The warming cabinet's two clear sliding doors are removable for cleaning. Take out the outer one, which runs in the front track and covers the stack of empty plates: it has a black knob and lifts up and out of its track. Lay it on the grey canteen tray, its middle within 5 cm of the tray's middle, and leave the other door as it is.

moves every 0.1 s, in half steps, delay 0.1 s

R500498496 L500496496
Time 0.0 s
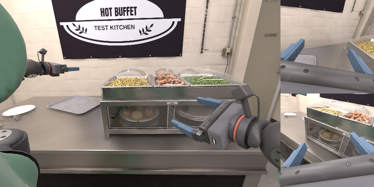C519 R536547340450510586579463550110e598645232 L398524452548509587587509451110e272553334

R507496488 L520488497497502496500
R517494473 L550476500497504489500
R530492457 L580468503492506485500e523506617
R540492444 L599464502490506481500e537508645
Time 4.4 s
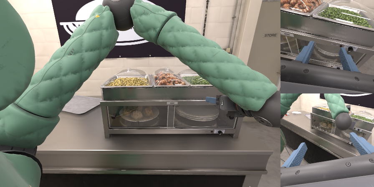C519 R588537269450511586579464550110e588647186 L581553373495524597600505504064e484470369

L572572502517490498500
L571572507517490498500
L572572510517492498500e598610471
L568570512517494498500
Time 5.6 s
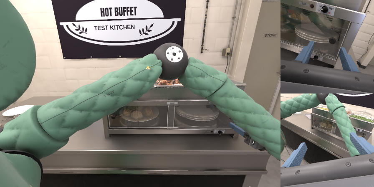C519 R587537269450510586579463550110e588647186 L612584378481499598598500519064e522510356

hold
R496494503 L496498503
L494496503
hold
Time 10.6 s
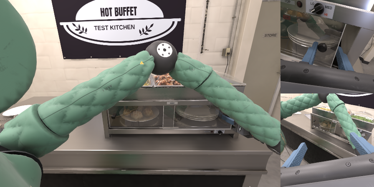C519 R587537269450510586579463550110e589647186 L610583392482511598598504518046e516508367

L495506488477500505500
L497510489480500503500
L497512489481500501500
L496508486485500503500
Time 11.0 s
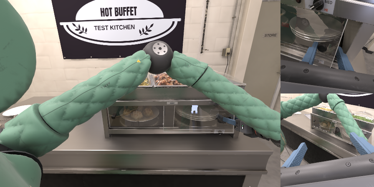C519 R587537269450510586579463550110e589647186 L610585389481527594598508517046e514508371

L496500475486502504500
L495496463487502502500e513510489
L495488451486500504500e513506484
L492482448486500504500e512506486
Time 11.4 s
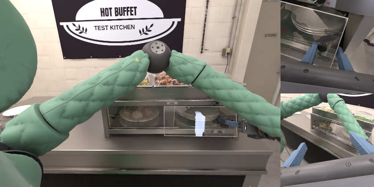C519 R587537269450510586579463550110e589647186 L610586383482537591598511516046e513507373

L478478456490500501500e501498494
L462474470495500497500e489486503
L446466478494498494500e477476513
L438462480493498496500e469466515
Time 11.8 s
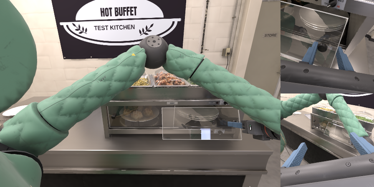C519 R588537269450510586579463550110e589647186 L604582374482543588598510515046e510503374

L430456478493500496500e463442493
L423452479492500493500e455434496
L417448477490498493500e446440507
L410446481490498493500e437426495
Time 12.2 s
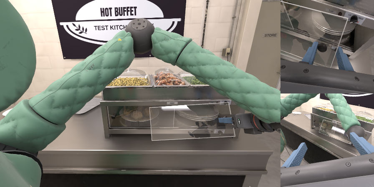C519 R587537269450510586579463550110e589647186 L590573370485550586599504515046e499489376

L408446482490500493500e429428496
L406442481490500493500e427444513
L407444483490500493500e426460528
L406446488489500492500e421462532
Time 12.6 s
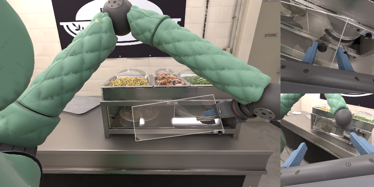C519 R587537269450510586579463550110e589647186 L571562366489557582599497515046e482473378

L406446488490502490500e418466533
L406444488491502491500e417470532
L405446490491502491500e415474531
L406448492491502491500e410478531
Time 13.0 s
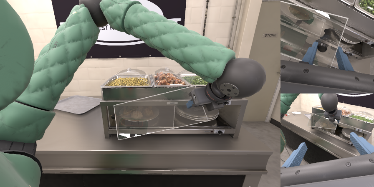C519 R587537269450510586579463550110e589647186 L551551363496564577599490514046e461464385

L416454495492502493500e418484528
L428460495494502494500e432492524
L445468497496502495500e448496520
L457474499496500495500e461498513
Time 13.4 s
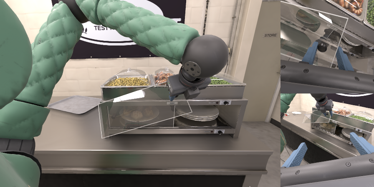C519 R587537269450510586579463550110e589647186 L535543362503568574598483512046e441460392

L475486500
hold
L496496500
hold
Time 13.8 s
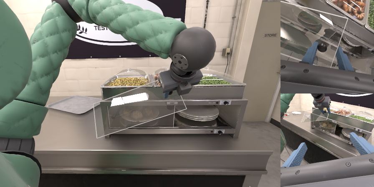C519 R587537269450510586579463550110e589647186 L531541362504569572597481513046e434459393

L496496500501502503500
L496496500
L488490498
L473480492499500502500
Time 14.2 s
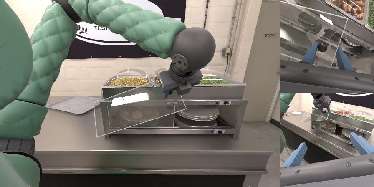C519 R587537269450510586579463550110e589647186 L531540362504569573598482512046e434459394

L454468489498502499500
L438460489498506499500
L424450493498510499500e422496514
L413444493498510499500e406498517
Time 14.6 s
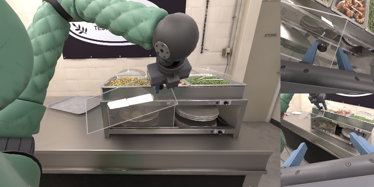C519 R587537269450510586579463550110e589647186 L521534359507570571598481509046e424458395

L405440498496510498500e395508522
L407442504498512499500e394518527
L406444510498514499500e388530530
L405446516498512499500e384538533
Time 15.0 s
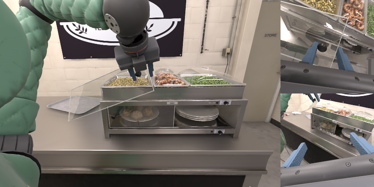C519 R587537269450510586579463550110e588647186 L501522360516570569598478500046e400460400

L405448524499512497500e388550535
L406448531499512497500e385562540
L407452538500514496500
L407454545500514496500e407602561
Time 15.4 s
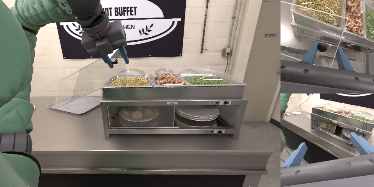C519 R587537269450510586579463550110e588647186 L482511365525571566596475490046e373471407

L411460554498512495500
L415466563497512496500
L416470566500512496500
L419476570500512496500
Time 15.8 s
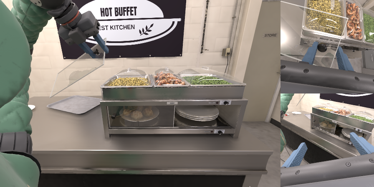C519 R587537269450510586579463550110e588648186 L463504377535570562594471480046e351494418

L425482575500510496500e434622533
L430488583499510497500
L433494589498508499500
L436500588498508499500
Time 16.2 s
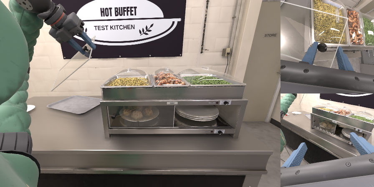C519 R587537269450510586579463550110e588648186 L448501394543569558590467472046e335521423

L441506588498506499500
L444510590498506499500
L448516592499506502500
L452522592498504504500
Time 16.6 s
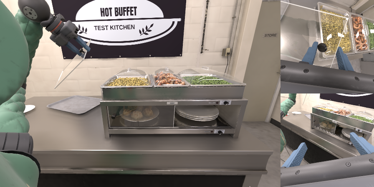C519 R587536269450511586579463550110e588648186 L435503414547569554588466467046e324544423

L455528592497504505500
L457532592496504507500
L457538592496502507500
Re501502503 L459540592497500510500e483550486
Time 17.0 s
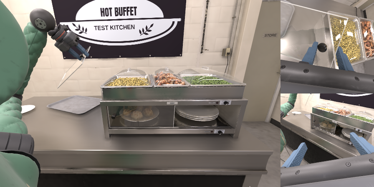C519 R587536270450511586579463550110e588648186 L426510435547573550588468464046e316561419

L460544590496502511500
L464546587496502511500
L464552583495500513500
L464556583494500515500
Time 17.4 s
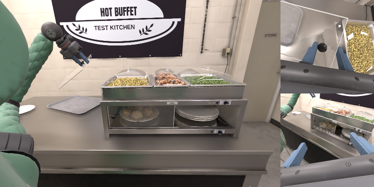C519 R587536270450511586579463550110e588648186 L417521455543578546589473463046e312571415

L463556580494500515500
L463560580493500517500e497518496
L465564577492500519500
L467566573492500519500
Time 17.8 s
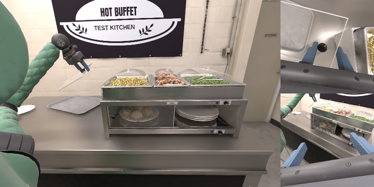C519 R587536270450511586579463550110e588648186 L409535473535584541591480464046e309577412

L464570569493500521500
L464570567493500521500
L465574565493500521500
L464580562490500522500e504500505
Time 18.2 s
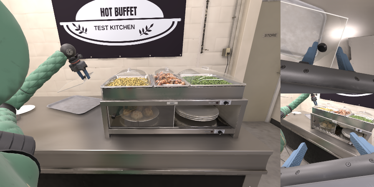C519 R587536270450511586579463550110e588648186 L401551488523591535593490464046e308579411

L465582556490500522500
L468582551492500523500
L471580541493500521500
L478574529494500515500
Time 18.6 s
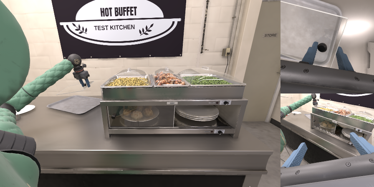C519 R587536270450511586579463550110e588648186 L393570500510596528593501463046e308579410

L486562517496498511500
L491552509e497508496
L496534503502500505500
L498512499
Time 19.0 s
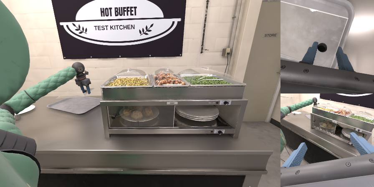C519 R587536270450511586579463550110e588648186 L390584504504597525593505464046e307580409

hold
hold
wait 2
L500492496
L501492494
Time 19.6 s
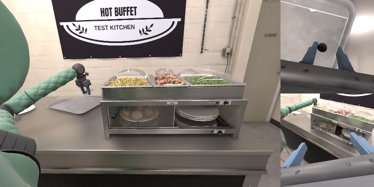C519 R587536270450511586579463550110e588648186 L390585504504597525593506463046e306581409

hold
hold
L499502497500500504500
L499510497497500505500
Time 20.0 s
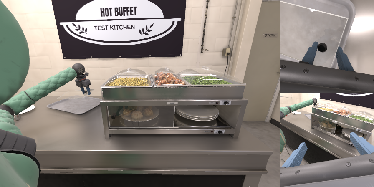C519 R587536270450511586579463550110e588648186 L390585504504597525593506463046e306581408

L501520498495500509500
L501528498494500511500
L502532496492500511500
L502534496492500511500
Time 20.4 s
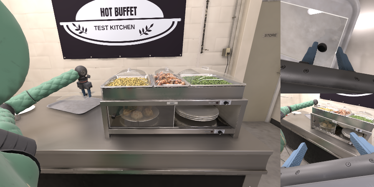C519 R587536270450511586579463550110e588648186 L391591504499598520592509463046e307579409

L501536498491502513500
L501536498491502513500
L501534498491500513500
L497536496491500513500
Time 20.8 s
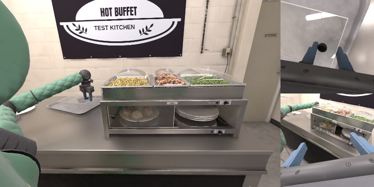C519 R587536270450511586579463550110e588648186 L391600504491599512591513461046e309577411

L498534495493500510500
L498528495496500507500
L499524497e508502507
L499520497
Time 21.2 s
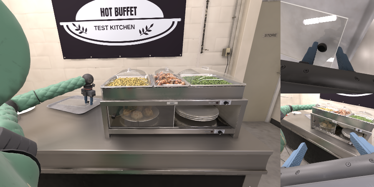C519 R587536270450511586579463550110e588648186 L391608504486599506591516461046e310575413

L499516497
L499514497
L502506496
L500504496497500496510
